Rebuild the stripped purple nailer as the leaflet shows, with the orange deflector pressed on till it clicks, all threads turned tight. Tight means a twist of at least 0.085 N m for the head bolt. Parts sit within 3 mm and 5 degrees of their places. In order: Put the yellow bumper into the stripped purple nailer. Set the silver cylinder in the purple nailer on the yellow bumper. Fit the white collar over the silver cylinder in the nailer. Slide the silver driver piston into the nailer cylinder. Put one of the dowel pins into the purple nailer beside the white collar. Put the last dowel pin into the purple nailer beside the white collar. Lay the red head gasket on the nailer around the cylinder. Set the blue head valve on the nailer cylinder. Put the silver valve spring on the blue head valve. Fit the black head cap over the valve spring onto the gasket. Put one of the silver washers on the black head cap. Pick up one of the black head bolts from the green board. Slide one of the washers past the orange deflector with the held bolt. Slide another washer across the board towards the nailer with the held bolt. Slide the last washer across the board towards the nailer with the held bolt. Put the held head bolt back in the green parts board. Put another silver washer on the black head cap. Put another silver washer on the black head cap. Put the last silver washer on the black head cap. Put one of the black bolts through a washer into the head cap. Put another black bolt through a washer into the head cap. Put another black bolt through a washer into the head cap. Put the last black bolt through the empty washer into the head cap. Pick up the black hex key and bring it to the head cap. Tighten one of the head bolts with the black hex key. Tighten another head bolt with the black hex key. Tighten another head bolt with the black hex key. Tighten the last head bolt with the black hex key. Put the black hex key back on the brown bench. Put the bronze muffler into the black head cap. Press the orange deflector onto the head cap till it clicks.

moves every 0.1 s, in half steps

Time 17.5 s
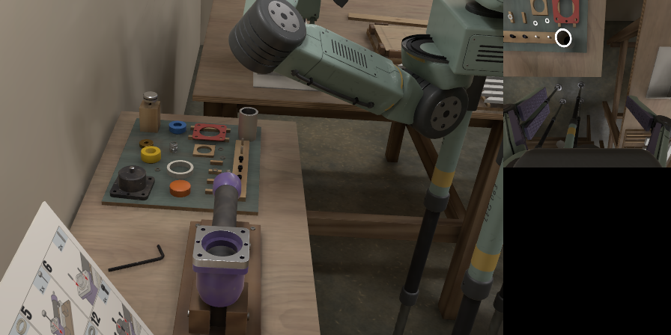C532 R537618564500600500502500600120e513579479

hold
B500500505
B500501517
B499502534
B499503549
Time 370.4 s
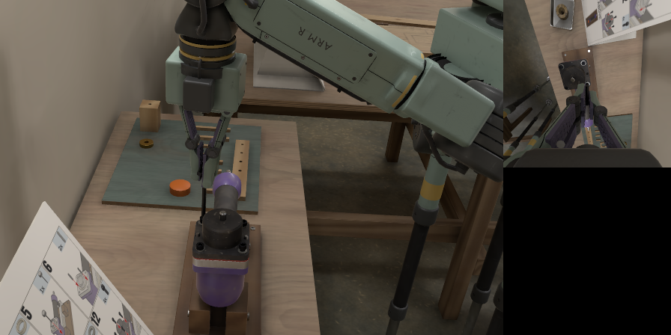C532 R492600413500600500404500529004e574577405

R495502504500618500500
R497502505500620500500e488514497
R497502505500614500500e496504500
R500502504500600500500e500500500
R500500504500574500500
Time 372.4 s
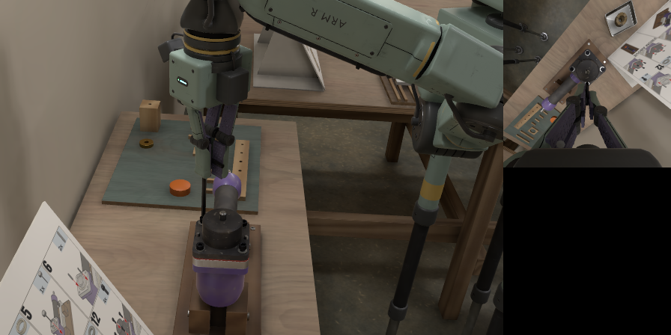C532 R494598414500600500436500423004e579568409

R502500504500380500500e503500499
R501500506500382500500e501502498
R500500507500382500500e502496501
R498500506500382500500e497502501
R498498503500382500500e499498502
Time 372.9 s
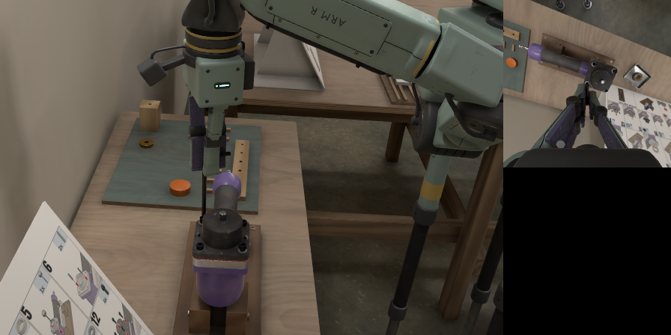C532 R494598415500600500540500408004e579568409

R495500504502382501500e497500501
R495500504502380501500e497500501
R495500504500382500500e494506498
R494500501500382500500e495496504
R494500498500382500500e493498503
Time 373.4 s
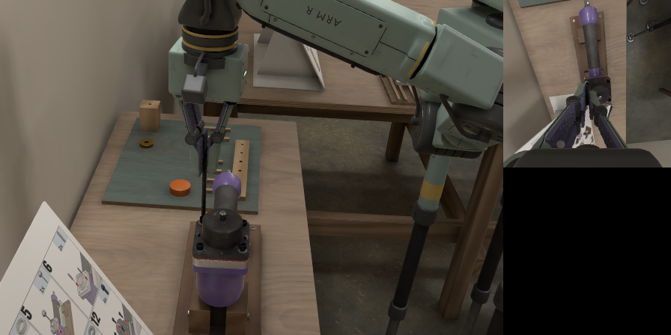C532 R493598416500600500600500494004e577568409

R496500500500386500500e495496504
R496500500500412500500e496498502
R498500499500442500500e493508496
R498504499500470500500
R500510500
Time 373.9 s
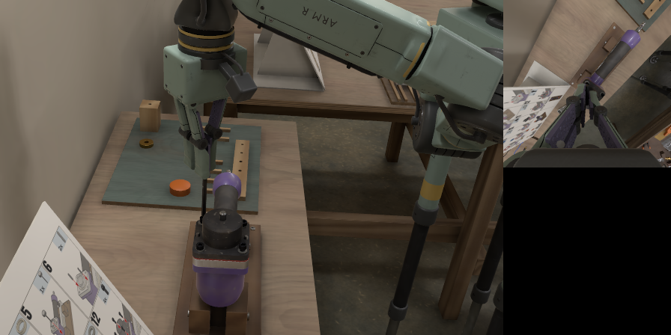C532 R492598416500600500581500559004e576569409

R500510500500498500500
R500508500
hold
hold
R502502501500530500500
